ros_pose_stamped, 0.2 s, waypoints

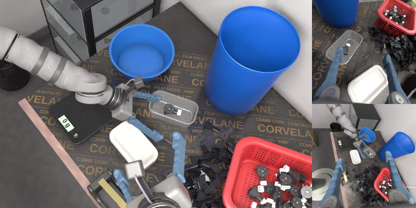R 423 -90 461, 52 56 -64, 85 -31 42, 124. L 632 40 116, 48 -61 -63, -73 -68 10, 124. Camera 235 -207 1145, 37 25 -89, 66 -75 7
right_pose: {position: {x: 0.4226, y: -0.0905, z: 0.4613}, orientation: {x: -0.694, y: -0.584, z: -0.419, w: 0.050}}
right_gripper: {position: 0.1240}
left_pose: {position: {x: 0.6323, y: 0.0401, z: 0.1162}, orientation: {x: 0.837, y: -0.341, z: 0.372, w: 0.213}}
left_gripper: {position: 0.1240}

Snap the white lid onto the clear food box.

left_pose: {position: {x: 0.6082, y: 0.0406, z: 0.1067}, orientation: {x: 0.787, y: -0.424, z: 0.367, w: 0.259}}
